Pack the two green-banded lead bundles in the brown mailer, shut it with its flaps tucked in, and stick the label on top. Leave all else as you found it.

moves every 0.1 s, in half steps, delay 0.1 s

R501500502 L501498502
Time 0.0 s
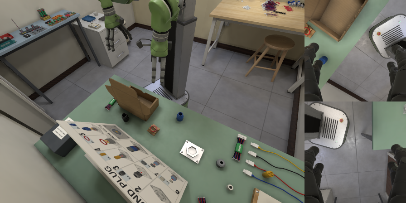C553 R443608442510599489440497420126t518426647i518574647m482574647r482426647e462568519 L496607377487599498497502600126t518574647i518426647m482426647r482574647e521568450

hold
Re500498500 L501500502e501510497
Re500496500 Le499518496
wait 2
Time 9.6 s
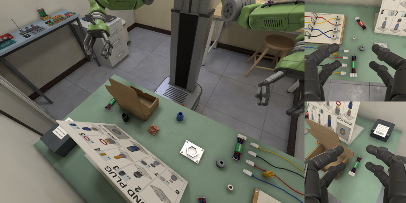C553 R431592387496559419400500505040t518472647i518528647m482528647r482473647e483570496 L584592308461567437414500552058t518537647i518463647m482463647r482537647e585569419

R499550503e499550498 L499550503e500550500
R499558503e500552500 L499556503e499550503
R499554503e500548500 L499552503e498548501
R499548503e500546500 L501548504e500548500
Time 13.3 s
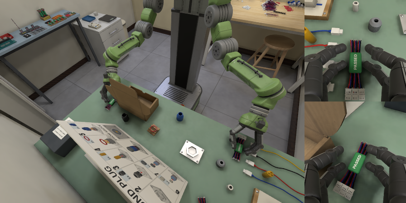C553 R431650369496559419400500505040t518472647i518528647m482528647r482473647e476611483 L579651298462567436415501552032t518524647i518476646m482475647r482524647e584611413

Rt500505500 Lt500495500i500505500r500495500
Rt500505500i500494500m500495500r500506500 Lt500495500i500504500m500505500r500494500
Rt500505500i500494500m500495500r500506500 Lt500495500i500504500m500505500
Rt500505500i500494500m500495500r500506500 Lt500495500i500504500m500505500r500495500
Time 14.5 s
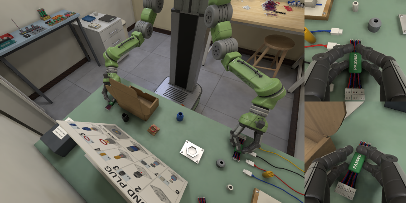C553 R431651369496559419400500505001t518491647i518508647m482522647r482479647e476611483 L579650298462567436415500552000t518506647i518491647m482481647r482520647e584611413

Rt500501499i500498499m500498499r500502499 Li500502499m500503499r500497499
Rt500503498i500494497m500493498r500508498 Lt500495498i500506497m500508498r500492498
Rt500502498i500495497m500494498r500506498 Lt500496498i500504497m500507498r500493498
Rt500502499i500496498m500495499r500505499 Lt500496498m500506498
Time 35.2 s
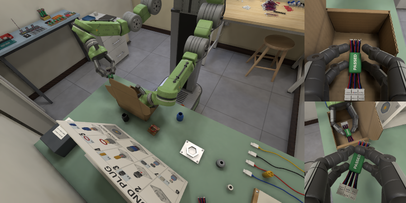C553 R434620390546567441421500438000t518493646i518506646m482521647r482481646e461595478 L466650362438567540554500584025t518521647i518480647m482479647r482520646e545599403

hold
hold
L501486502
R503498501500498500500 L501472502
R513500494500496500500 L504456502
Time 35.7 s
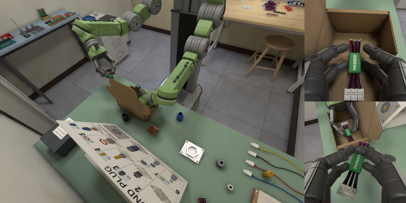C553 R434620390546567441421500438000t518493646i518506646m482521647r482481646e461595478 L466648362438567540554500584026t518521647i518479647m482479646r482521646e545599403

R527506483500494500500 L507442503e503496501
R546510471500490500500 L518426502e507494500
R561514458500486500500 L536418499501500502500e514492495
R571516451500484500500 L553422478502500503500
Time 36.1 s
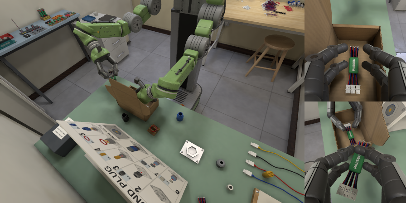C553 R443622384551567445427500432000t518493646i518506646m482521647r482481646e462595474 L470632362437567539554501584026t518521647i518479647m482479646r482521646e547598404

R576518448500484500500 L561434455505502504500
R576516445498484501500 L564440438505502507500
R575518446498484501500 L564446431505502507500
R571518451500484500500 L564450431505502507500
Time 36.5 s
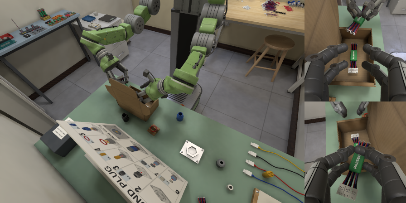C553 R458626373556567451435500424000t518493646i518506646m482521647r482481646e466595466 L482620352435564541554501584026t518521647i518479647m482479646r482521646e552590395

R565514457500486500500 L564450431505502507500
R549510469499488498500 L564448434505500507500
R532506480497492499500 L558446436505500507500
R516500491 L520448455506500508500
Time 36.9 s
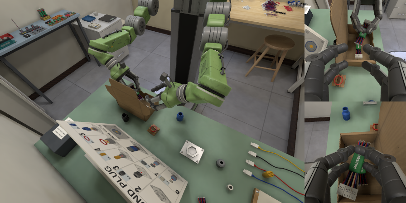C553 R470629364561566457443501418000t518493646i518506646m482521647r482481646e468593460 L495609336432558544555500584026t518521647i518479647m482479646r482521646e558575382

R504500499500500500500 L475450478504502509500
L439464506503502508500
L421478526503500508500e463504503
L431490531
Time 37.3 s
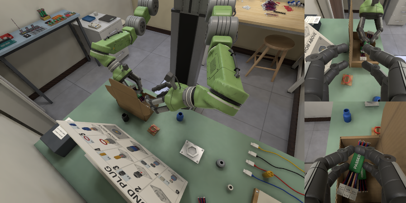C553 R472630363562567458443500418000t518493646i518506646m482521647r482481646e468593459 L489601332429552548556501583026t518521647i518479647m482479646r482521646e553568378

L454494522502498503500
L477494513
hold
L501498504
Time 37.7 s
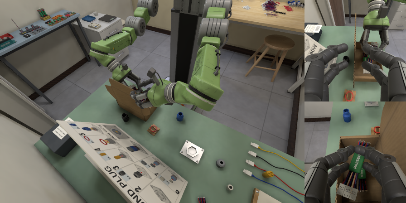C553 R471629363562566458443500418000t518493646i518506646m482521647r482481646e468594459 L480600336428550548555501583026t518521647i518479647m482479646r482521646e550570380

hold
hold
hold
R498498504 L502498506
L500498507
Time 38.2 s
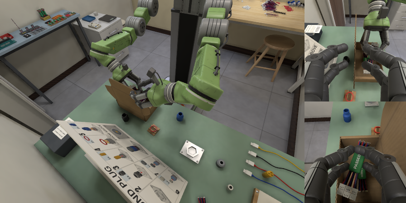C553 R471629363562566458443500418000t518493646i518506646m482521647r482481646e468594459 L480600336428550548555501583026t518521647i518479647m482479646r482521646e550570380

hold
hold
hold
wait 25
R496514498
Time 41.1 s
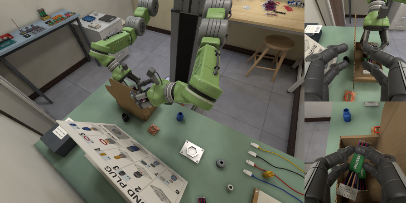C553 R471629364562566458443500418000t518493646i518506646m482521647r482481646e468594459 L479600336428550548555501583026t518521647i518479647m482479646r482521646e550570380

R492532491
R489544488499502498500
R489550488497502499500
R494546495
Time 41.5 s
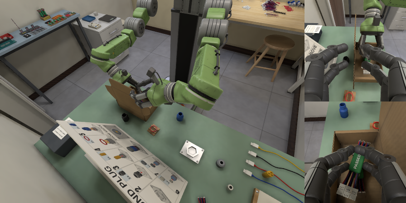C553 R469639361562566457443500418000t518493646i518506646m482521647r482481646e466595457 L479600336428550548555501583026t518521647i518479647m482479646r482521646e550570380

R497536499
R499524503
R502516503
R501508502
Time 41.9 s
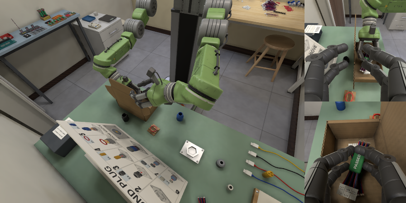C553 R469645360562566457443500418000t518493646i518506646m482521647r482481646e466596456 L479600336428550548555501583026t518521647i518479647m482479646r482521646e550570380

hold
hold
hold
hold
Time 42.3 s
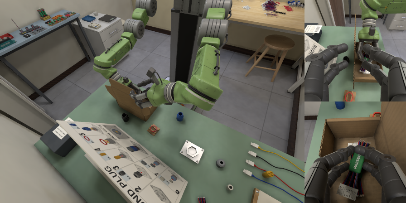C553 R469645360562566457443500418000t518493646i518506646m482521647r482481646e466596456 L479600336428550548555501583026t518521647i518479647m482479646r482521646e550570380

hold
hold
Ri500497499 L501498504500502500500
R501496504t500497500i500502500m500496499r500502499 L499496503500504500500
R499484503t500491501i500510501m500498500r500499500
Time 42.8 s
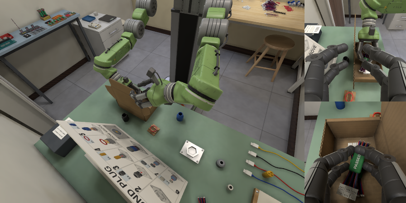C553 R469645360562566457443500418000t518492646i518507646m482521647r482481646e466596456 L479600336428550549557501582026t518521647i518479647m482479646r482521646e550569379

R501470504t500487501i500514501m500499500r500498501
R498452511
R496434519t500494500r500499500
R496418529i500503500
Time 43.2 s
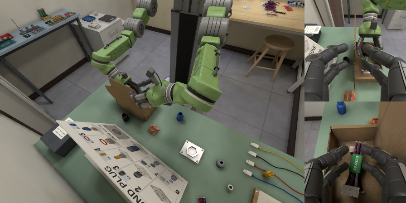C553 R468636362561566456442499418024t518480647i518519647m482521647r482479647e466595458 L479599336428550549557501582026t518521647i518479647m482479646r482521646e549568379

R497406534
R500400532501500497500i500501500
R505396525499498496500
R508396522497498495500e494470502
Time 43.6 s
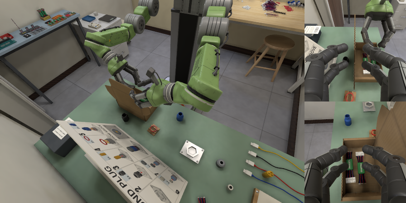C553 R468614368562565456442499419026t518479647i518521647m482521647r482478647e467590462 L479599336428550549557501582026t518521647i518479647m482479646r482521646e549568379

R506396520497498495500r500501500e493470497
R506396520498498494500
R504394519497498495500
R490398517497498495500
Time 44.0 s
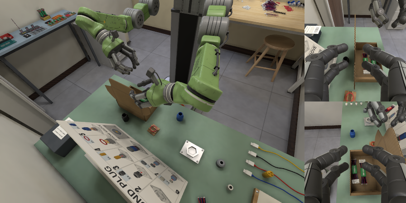C553 R469592372564562454442499418026t518479647i518521647m482521647r482479647e466582463 L479599336428550549557501582026t518521647i518479647m482479646r482521646e549568379

R474400511497498495500 L501498504
R453408503497498495500
R439418496497500495500
R426430491497500495500
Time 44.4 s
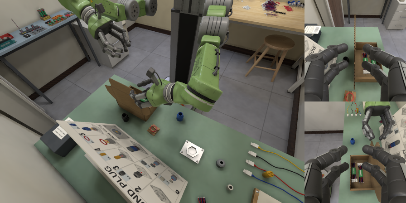C553 R460572372566558453443499418026t518479647i518521647m482521647r482479647e459568459 L479600336428550549557501582026t518521647i518479647m482479646r482521646e549568379

R423452487495500493500
R438508484495500493500
R456564482497500495500
R469594480495500496500
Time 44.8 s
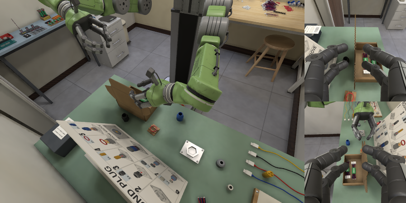C553 R447573368570554453444500417026t518479647i518521647m482521647r482479647e450563455 L479600336428550549557501582026t518521647i518479647m482479646r482521646e549568379

R476598480495500496500
R482596481496502498500
R484588484496502498500e488538489 Le498494497
R488568489
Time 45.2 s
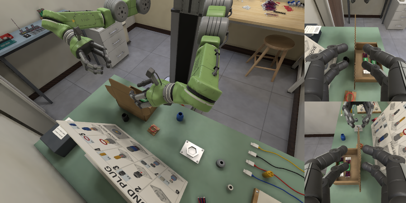C553 R442595363572550451444500417026t518479647i518521647m482521647r482479647e447571453 L479600336428550549557501582026t518521647i518479647m482479646r482521646e549568379

R491544494
R496520498
R501506502500500500500
R502498503
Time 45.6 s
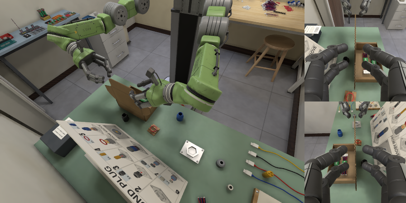C553 R440599362571550451444499417026t518479647i518521647m482521647r482479647e446573452 L479600336428550549557501582026t518521647i518479647m482479646r482521646e549568379

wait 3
R502498503
hold
hold
R504494524t500497500i500503500m500503500r500497500 L518496512499500498500e508518509
R509492545502502503500 L537494518
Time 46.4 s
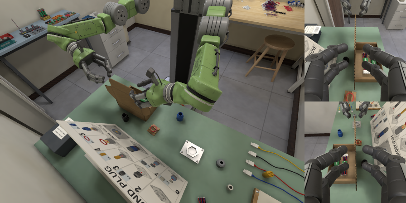C553 R441599364571550451444499417027t518478647i518521647m482521647r482479647e446573453 L480599336429550549557501582026t518521647i518479647m482479646r482521646e550570380

R521496566505502507500r500497500 L557496529498498497500
R537506574506500508500e535550547 L567506537498498497500
R557532551506498508500 L545540540497500495500
R571558519506498508500 L515574536497500495500
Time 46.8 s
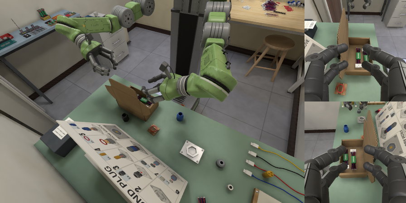C553 R448602376567556452443499418032t518476647i518524647m482523647r482476647e455584463 L492603343429554546555501583026t518521647i518479647m482479646r482521646e557579388

R578574497507500507500e527528503 L496592532499500496500e499566530
R576576491507500507500e550546512 L489592530499498496500e497540514
R579574494505502507500 L488588528498498494500
R578570497505502507500 L489578530
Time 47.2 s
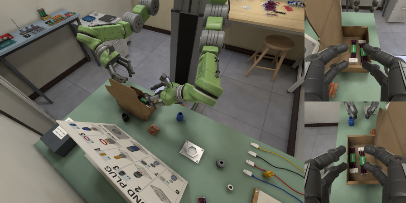C553 R465618375564562455443500418032t518476647i518524647m482524647r482476647e466594467 L490623349431556545555500584026t518521647i518479647m482479646r482521646e556589395

R575570496506500508500 L488564525
R567572495507500510500 L491548516497500499500
R550572492508500512500 L495532506
R533568492508500512500 L497520502
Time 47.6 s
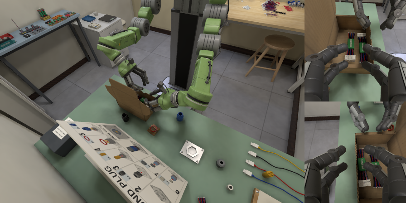C553 R479634373559569458443500418032t518476647i518524647m482524647r482476647e474601469 L488634352431557545555500584026t518521647i518479647m482479646r482521646e556595397

R520558494507500510500
R512548496506500508500 L501506504
R504534499
R501524502 Lm500499501
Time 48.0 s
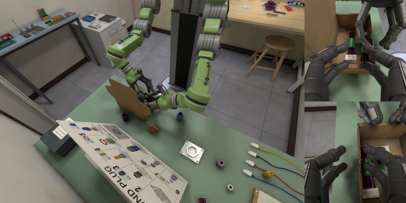C553 R482645372555574462443500418032t518476647i518524647m482524647r482476647e476603468 L487635352431557544555501584026t518521647i518479647m482480646r482521646e556595397

Le499518503
R499508503e499500498 L502504503r500500501e500520500
R498506501m500502501e499504498 Lm500499501e500512500
R497506499 Lm500499501r500501501
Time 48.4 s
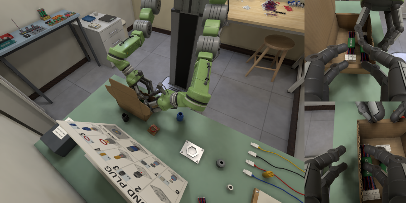C553 R482646372555574461443499418032t518476647i518524647m482522646r482476647e476603468 L487635352431557544555501584026t518521647i518479647m482479647r482520646e556597397

R493506497m500503501
R492506496m500505501
R489506495m500506502 Lr500502501
R489506495m500507502 Lm500499500
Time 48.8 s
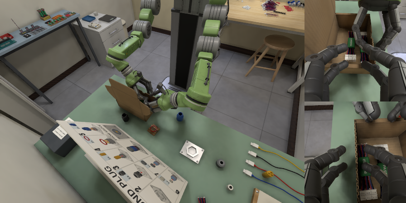C553 R480646371555574461443499418032t518476647i518524647m482519645r482476647e475603466 L487635352431557544555501584026t518521647i518479647m482479647r482520647e556597397

R491504494m500509503
R492504496m500510503
Rm500510503
R498506501m500510503 Lr500503501
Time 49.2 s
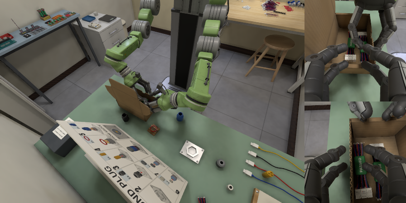C553 R479646369555574461443499418032t518476647i518524647m482522646r482476647e474602465 L487635352431557544555501584026t518521647i518479647m482479647r482520647e556597397

Rm500510503 Lr500503500
Rm500510503
Rm500509502
Lr500503501
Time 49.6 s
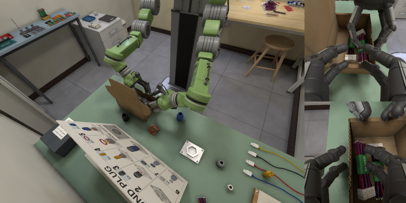C553 R479647369555574461443499418032t518476647i518524647m482532648r482476647e474602465 L487635352431557544555501584026t518521647i518479647m482480646r482521646e556597397

Rm500499500 Lr500503501
Rm500497500
Rm500495499 Lm500497501
Rm500494499
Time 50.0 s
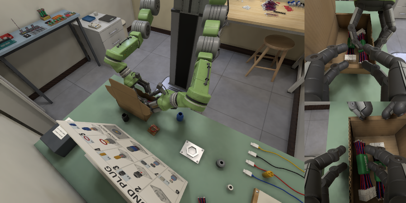C553 R479647369555574461443500418032t518476647i518524647m482531648r482476647e474602465 L487635352431557544555501584026t518521647i518479647m482480646r482521646e556597397

Rm500493499
Rm500494499
Rm500495499
Rm500495499
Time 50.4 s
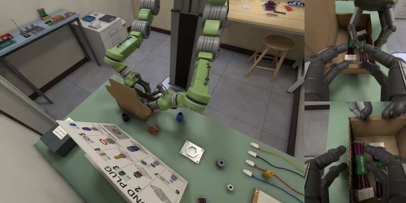C553 R479647369555574461443500418032t518476647i518524647m482525647r482476647e474602465 L487635352431557544555501584026t518521647i518479647m482480647r482521646e556597397

hold
hold
R501482502t500496500i500504500m500500499r500496500 L506486501m500496501
R499462503t500491500i500509500m500507500r500491500 L512464496r500503502
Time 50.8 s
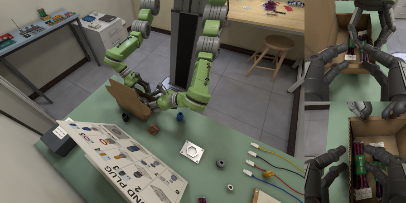C553 R479646369555574461443500418033t518475647i518524647m482524646r482475647e474602465 L488634352431558545555500584026t518521647i518479647m482478647r482522647e556597397

R498434504t500486500i500514500m500515500r500486500 L520436486501500502500m500499500r500500501
R496422508499496503500t500484500i500517500m500519501r500483500 L527418479502500503500m500502500r500498500
R493438505498484511500t500483500i500519500m500520500r500481500 L525406473502500503500r500497499
R493464500497474517500t500482500i500519500m500520500r500481500 L516400470503502505500r500498499e503440462
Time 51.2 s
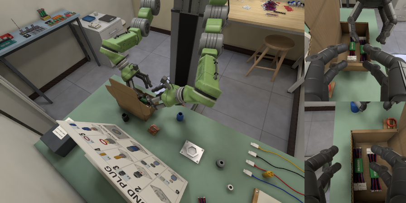C553 R478632370554576463447497415070t518457647i518542647m482542647r482458647e474597463 L492618347430556545555501584026t518521647i518479647m482478647r482522647e558589393

R495482496497468517500t500482500i500519500m500519500r500481500 L503398466503502505500m500501499e496434456
R495492496497468517500t500484500i500519500m500519500r500482500 L489406466503502505500e490432458
R496496498498468518500t500482499i500518499m500518499r500482499 L460440470503502505500
R496496498496468519500t500489500i500514499m500514499r500486499 L435474472
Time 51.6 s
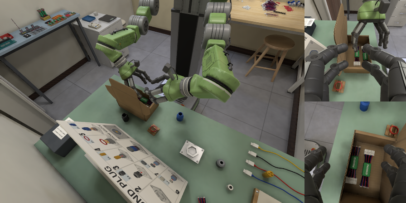C553 R476630369551582474469490405116t518434647i518566647m482566647r482434647e472591456 L489600340429552548556500583026t518521647i518479647m482479646r482521647e555575384

R496496498496468519500t500494500 L438494480499500503500
R494498499496470519500t500495500 L454504490499500503500
R497498499496470519500t500497499 L476504497
R499500498496468519500 L494500502
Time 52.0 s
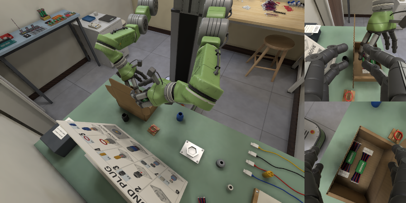C553 R475630368543589483494484401126t518425647i518574646m482574646r482426646e473587451 L479599336429550549557500582026t518521647i518479647m482479646r482521647e549569379

R499500498498470518500t500501500
R497500499498470518500
R497502499496468519500e507498478 Le499496498
R496502498496468519500
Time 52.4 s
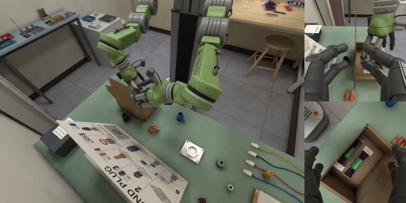C553 R475631368533594491520483404126t518426647i518574646m482574646r482426646e475586447 L479600336428550548556501583026t518521647i518479647m482479646r482521647e550569379

R497500499496470519500
R497500499496470519500
R497502499496470519500
R497502499495470518500
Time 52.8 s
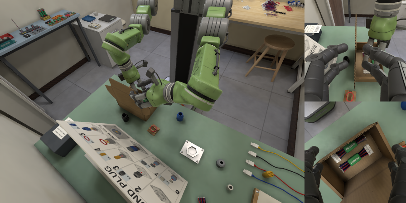C553 R474632367521598495544486412126t518426647i518574646m482574646r482426646e478585444 L479600336428550548556501583026t518521647i518479647m482479646r482521647e550569379

R497502499495468518500
R497502499498468518500
R497502499496470519500
R498502501496470519500
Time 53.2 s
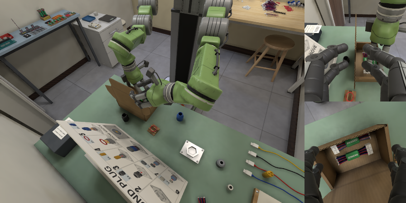C553 R472632366509600496566491425126t518426647i518574646m482574646r482426646e481587443 L479600336428550548556501583026t518521647i518479647m482479646r482521647e549569379

R498502501498470518500
R498502501497472517500
R498500501496480512500
R498500501498488508500
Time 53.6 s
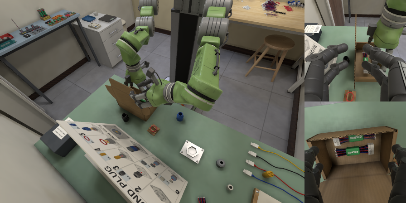C553 R472633365498600494580498440126t518426647i518574646m482574646r482426646e484589443 L479600336428550548556501583026t518521647i518479647m482479646r482521647e549569379

R499500503499494506500
R499498503
hold
hold
hold
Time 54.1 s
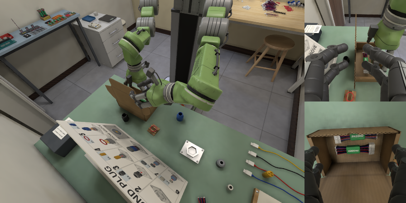C553 R472633365496600494581500442126t518426647i518574646m482574646r482426646e484589444 L479600336428550548556501583026t518521647i518479647m482479646r482521647e549569379

hold
R501514504501496497500
R501530504501494497500
R499540506500496500500
R498544504
